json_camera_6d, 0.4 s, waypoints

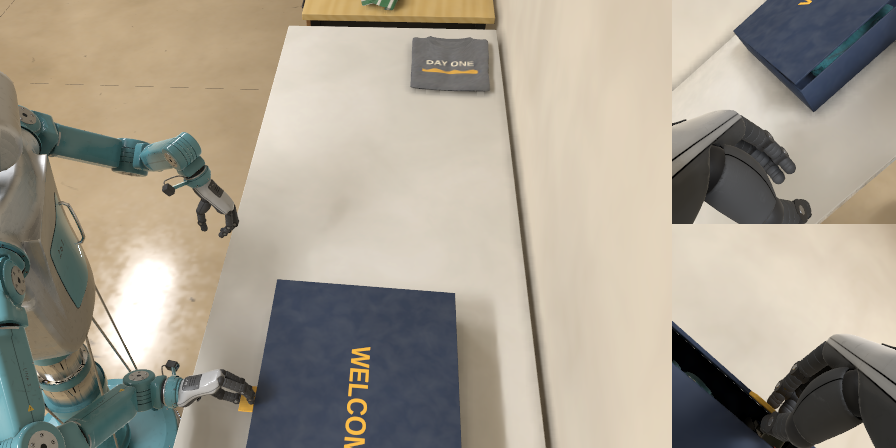R -185 362 1502, 83 44 34, 55 -56 -62, 5, tips 15 34 125, 21 54 125, 4 55 126. L -300 13 1761, -24 73 64, -96 -26 -6, 28, tips 15 -25 124, 21 -68 125, 4 -69 125. Base. Camera 1434, -3 -71 -71
{"right": {"position": [-0.185, 0.362, 1.502], "rotation": [0.083, -0.702, 0.707, 0.551, -0.558, -0.620], "gripper": 0.005, "thumb": [0.015, 0.034, 0.125], "index": [0.021, 0.054, 0.125], "middle": [0.004, 0.055, 0.126]}, "left": {"position": [-0.300, 0.013, 1.761], "rotation": [-0.126, 0.632, -0.765, -0.963, -0.262, -0.057], "gripper": 0.028, "thumb": [0.015, -0.025, 0.124], "index": [0.021, -0.068, 0.125], "middle": [0.004, -0.069, 0.125]}, "base": [0.000, 0.000, 0.000]}

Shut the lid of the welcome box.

{"right": {"position": [-0.184, 0.370, 1.509], "rotation": [0.083, -0.708, 0.701, 0.553, -0.553, -0.623], "gripper": 0.000, "thumb": [0.015, 0.048, 0.121], "index": [0.020, 0.053, 0.124], "middle": [0.004, 0.050, 0.124]}, "left": {"position": [-0.299, 0.013, 1.761], "rotation": [-0.126, 0.632, -0.765, -0.963, -0.262, -0.057], "gripper": 0.029, "thumb": [0.015, -0.025, 0.124], "index": [0.021, -0.068, 0.125], "middle": [0.003, -0.069, 0.125]}, "base": [0.000, 0.000, 0.000]}
